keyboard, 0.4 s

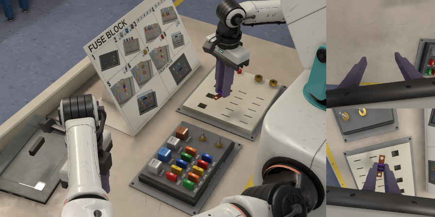R 174 878 1077, 0 100 0, -61 0 79, 18. L -146 807 612, 0 100 0, 33 0 94, 80. Base. Camera 953, 0 66 75, 100 0 0

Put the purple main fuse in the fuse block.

R> a11 s36 e16 x18
